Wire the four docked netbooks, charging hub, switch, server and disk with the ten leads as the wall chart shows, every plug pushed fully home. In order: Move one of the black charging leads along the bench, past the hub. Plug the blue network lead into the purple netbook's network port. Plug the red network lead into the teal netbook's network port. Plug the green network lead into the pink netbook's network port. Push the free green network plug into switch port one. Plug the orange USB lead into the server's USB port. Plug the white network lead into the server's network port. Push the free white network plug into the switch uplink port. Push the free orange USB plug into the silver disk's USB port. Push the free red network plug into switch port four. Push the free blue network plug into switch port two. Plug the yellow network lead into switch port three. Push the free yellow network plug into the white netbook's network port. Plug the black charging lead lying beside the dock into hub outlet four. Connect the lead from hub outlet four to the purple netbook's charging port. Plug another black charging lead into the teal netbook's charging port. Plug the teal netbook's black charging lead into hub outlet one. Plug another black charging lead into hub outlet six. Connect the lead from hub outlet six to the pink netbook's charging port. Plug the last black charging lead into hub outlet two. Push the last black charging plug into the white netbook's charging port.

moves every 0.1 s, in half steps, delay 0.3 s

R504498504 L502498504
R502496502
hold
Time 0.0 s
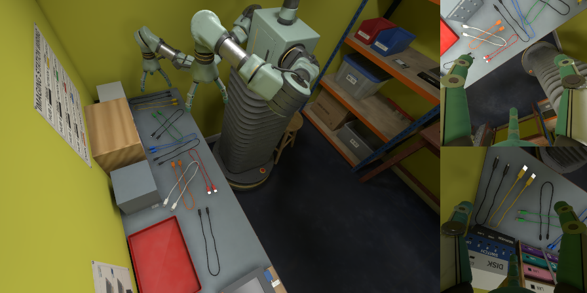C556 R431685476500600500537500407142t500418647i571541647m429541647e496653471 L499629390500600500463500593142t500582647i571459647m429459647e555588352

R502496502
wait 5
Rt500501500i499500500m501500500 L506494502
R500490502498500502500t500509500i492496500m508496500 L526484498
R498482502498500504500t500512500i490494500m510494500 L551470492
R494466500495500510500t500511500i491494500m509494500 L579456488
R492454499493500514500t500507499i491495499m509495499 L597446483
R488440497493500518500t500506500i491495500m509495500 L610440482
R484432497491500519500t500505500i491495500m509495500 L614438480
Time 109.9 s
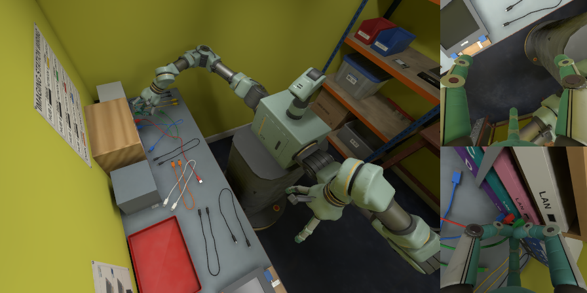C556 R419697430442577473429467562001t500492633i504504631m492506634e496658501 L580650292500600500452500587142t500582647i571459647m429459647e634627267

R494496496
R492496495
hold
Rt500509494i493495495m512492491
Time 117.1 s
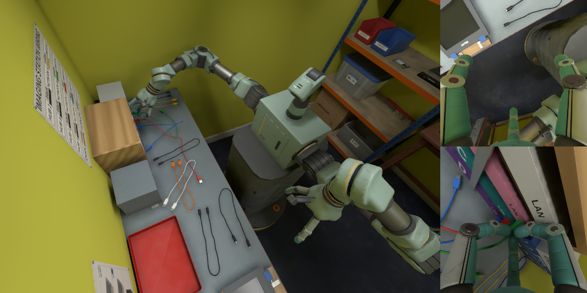C556 R415697428442577473429467562011t500485633i510506631m488507632e494657499 L580650292500600500451500587142t500582647i571459647m429459647e634627267

R552504552500546496500
R542516551500548496500
R537524549500548494500
R531530546500548494500
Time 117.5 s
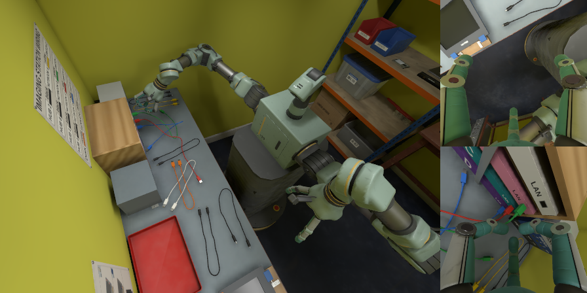C556 R424691434440578482437468571019t500482633i515509633m485509633e498657503 L580650292500600500452500587142t500582647i571459647m429459647e635627267

R529534544500548494500
R527536544500550494500
R525536544500550494500
R523538544500548494500
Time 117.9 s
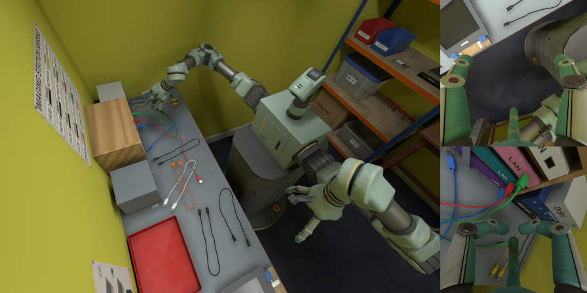C556 R431695443439579498457469585019t500483633i515509633m485509633e500658505 L580650292500600500452500587142t500582647i571459647m429459647e634627267

R523538544500548496500e494494494
R525542544498546496500e496500496
R525544544498546496500
R521546540498540496500
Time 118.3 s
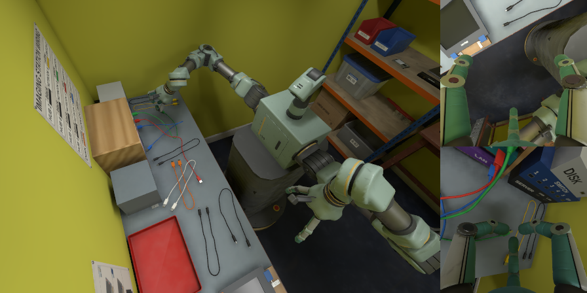C556 R435702451444581514481470594019t500483633i515509633m485509633e500659505 L580650292500600500452500587142t500582647i571459647m429459647e634627267

R518544533498534496500
R512540523500524498500
R507532513500514498500
R504520504
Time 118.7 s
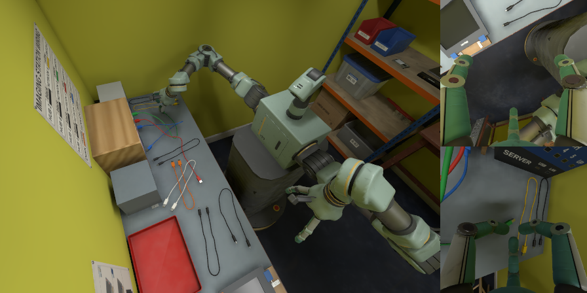C556 R438709458451583527505471596019t500483633i515509633m485509633e499659505 L580650292500600500452500587142t500582647i571459647m429459647e634627267

R502508502500502500500
R502502500
hold
hold
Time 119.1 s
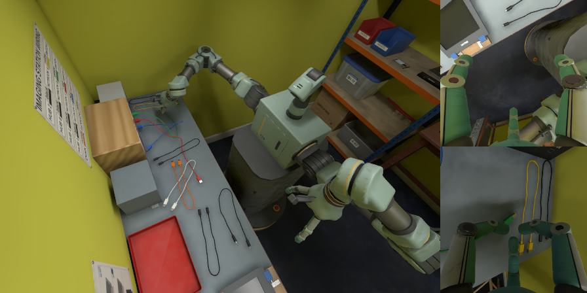C556 R440715461455583532515471595019t500483633i515509633m485509633e499661504 L580650292500600500452500587142t500582647i571459647m429459647e634627267

hold
R498522506
R491548513498500500500
R491566517
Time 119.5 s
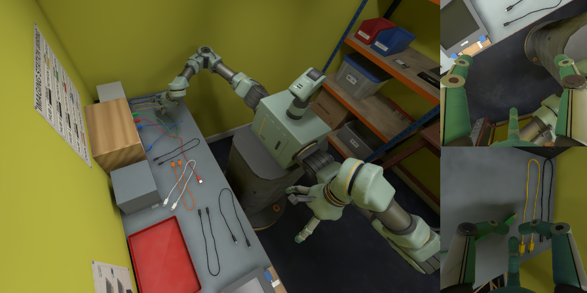C556 R440716461455583532515472595019t500483633i515509633m485509633e499661504 L580650292500600500452500587142t500582647i571459647m429459647e634627267

R491568513
R495556508498500500500
R498542504
hold
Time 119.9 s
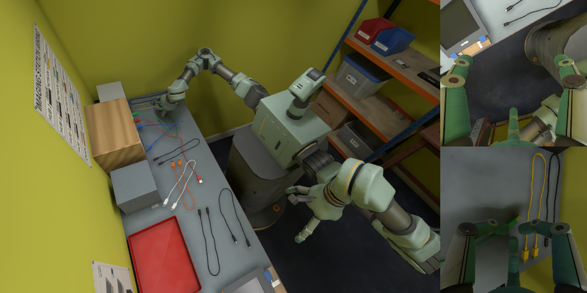C556 R438724463455584532515472595019t500483633i515509633m485509633e499663505 L580650292500600500452500587142t500582647i571459647m429459647e634627267

R502510500
Rt500499500
Rt500504500m503498500
Rm504497500
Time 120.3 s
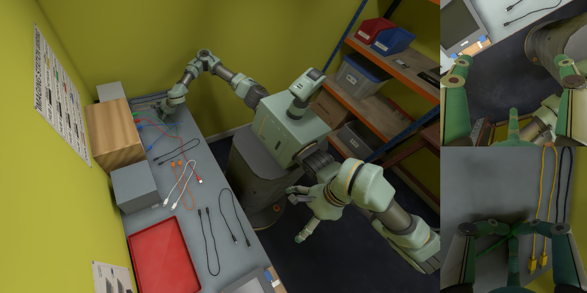C556 R438730463455584531515473595018t500484632i515509633m485509632e498666505 L580650292500600500452500587142t500582647i571459647m429459647e634627267

Rt500504500
Rt500504500m504497500
Rt500504500i500499500m504497500
Rt500499500m500499500
